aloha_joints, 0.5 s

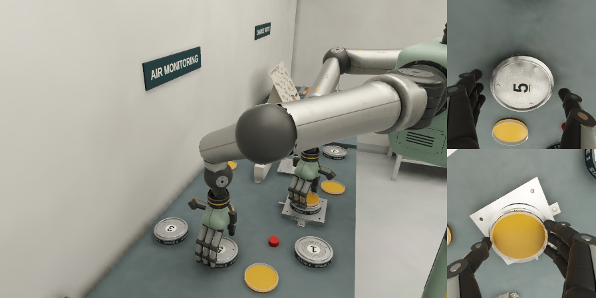R joints 90 -9 -112 101 -68 -3 109, 339 103 63, -2 0 -100, 1 100 0, 87, tips 0 -57 145, 23 43 146, 0 48 147, -23 42 146. L joints 94 76 -122 105 -63 -7 -140, 406 461 39, -1 1 -100, 22 -98 -1, 122, tips 0 70 145, 23 -69 147, 0 -69 147, -23 -69 147. Torso joints 779. Base. Camera -90 949 681, 63 -65 -43, -72 -70 -1
[1.641, 1.320, -2.134, 1.839, -1.096, -0.114, -2.436, 0.97, 0.000, 0.070, 0.145, 0.023, -0.069, 0.147, 0.000, -0.069, 0.147, -0.023, -0.069, 0.147, 1.563, -0.154, -1.954, 1.758, -1.184, -0.060, 1.907, 0.69, 0.000, -0.057, 0.145, 0.023, 0.043, 0.146, 0.000, 0.048, 0.147, -0.023, 0.042, 0.146, 0.779, 0.000, 0.000, 0.000]

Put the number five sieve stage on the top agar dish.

[1.598, 1.301, -2.143, 1.810, -1.042, -0.122, -2.448, 0.82, 0.000, 0.069, 0.145, 0.023, -0.049, 0.147, 0.000, -0.061, 0.147, -0.023, -0.049, 0.147, 1.576, -0.153, -1.939, 1.768, -1.198, -0.048, 1.918, 0.77, 0.000, -0.063, 0.145, 0.023, 0.053, 0.146, 0.000, 0.055, 0.147, -0.023, 0.052, 0.146, 0.779, 0.000, 0.000, 0.000]
